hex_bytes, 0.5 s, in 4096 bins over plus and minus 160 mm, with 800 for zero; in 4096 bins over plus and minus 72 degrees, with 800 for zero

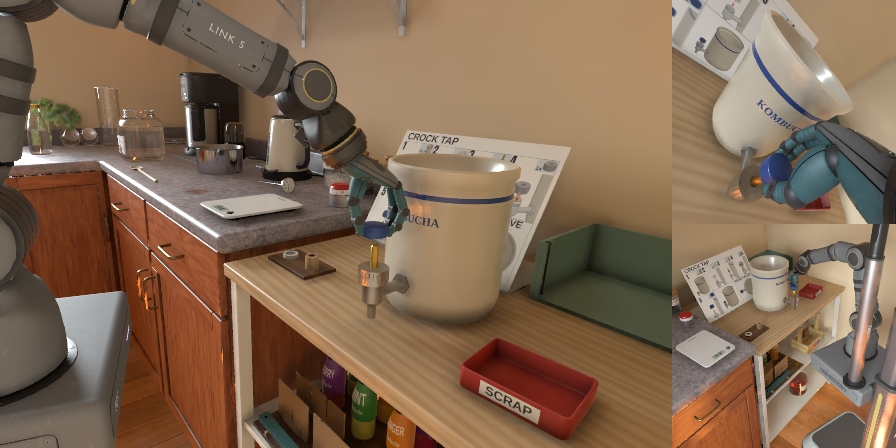R 62 182 602, 0 100 0, 98 0 22, 29, tips 11 18 104, 20 60 106, 6 60 105. Base. Camera 1203, 1 28 96, 100 -3 0

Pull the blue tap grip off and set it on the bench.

B3865E9F48037FE9A6CFC80572D877814873835809859830800800800
